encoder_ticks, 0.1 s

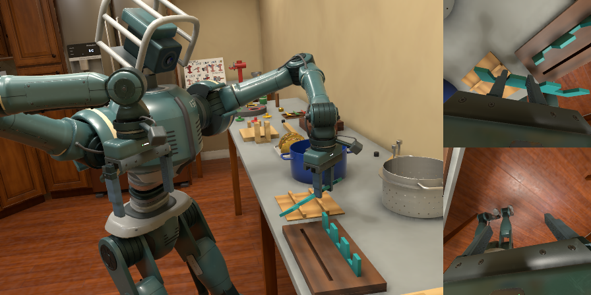R joints -7 120 29 124 -55 89 -137, 320 -302 258, 0 -1 -100, 0 -100 1, 110. L joints 114 36 -119 101 -73 76 48, 457 175 108, -3 4 -100, -16 -99 -4, 40. Torso joints 409. Base. Camera 860 -709 543, -61 73 -29, 78 62 -10
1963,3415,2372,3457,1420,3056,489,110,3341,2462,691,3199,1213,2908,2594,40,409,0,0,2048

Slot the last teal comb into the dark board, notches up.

1964,3414,2372,3457,1419,3057,489,110,3376,2438,672,3286,1090,2822,2867,30,409,0,0,2048
